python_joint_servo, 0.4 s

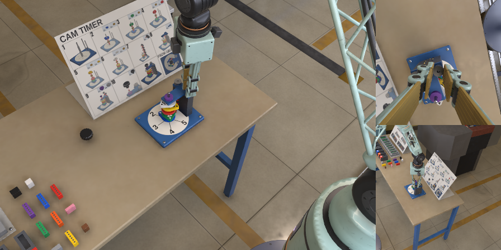R joints 1 33 123 0 24 -65, 653 -14 951, 0 0 -100, -90 44 0, 22. Torso joints 155. Camera 85 585 1860, 41 -43 -80, -68 -73 5
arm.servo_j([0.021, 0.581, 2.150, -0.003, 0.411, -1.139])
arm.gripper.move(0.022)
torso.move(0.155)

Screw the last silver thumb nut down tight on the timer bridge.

arm.servo_j([0.021, 0.582, 2.149, -0.006, 0.410, -0.466])
arm.gripper.move(0.012)
